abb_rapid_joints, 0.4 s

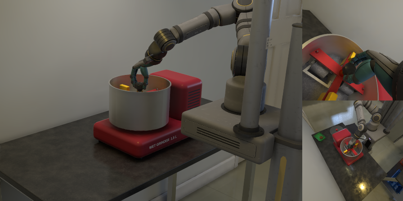R joints 59 59 88 131 73 -61 -94, 453 99 234, 0 0 -100, 100 -2 0, 33, tips 13 16 105, 20 62 105, 6 61 105. Torso joints 587. Base. Camera -679 1227 731, 65 -69 -33, -72 -70 4
MoveAbsJ [58.6,59.5,88.2,131.0,73.2,-60.7,-93.7], vmax, fine, tool0;
g_MoveTo 32.7;
Set_thumb [13.0,16.1,104.5];
Set_index [20.3,61.5,105.2];
Set_middle [5.6,61.3,105.1];
Set_torso [586.5];
Set_base [0.0,0.0,0.0];

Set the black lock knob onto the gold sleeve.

MoveAbsJ [45.1,56.9,83.7,124.9,78.9,-78.5,-66.6], vmax, fine, tool0;
g_MoveTo 18.1;
Set_thumb [15.9,33.1,100.6];
Set_index [19.2,52.5,103.4];
Set_middle [5.4,53.2,102.9];
Set_torso [587.7];
Set_base [0.0,0.1,0.0];
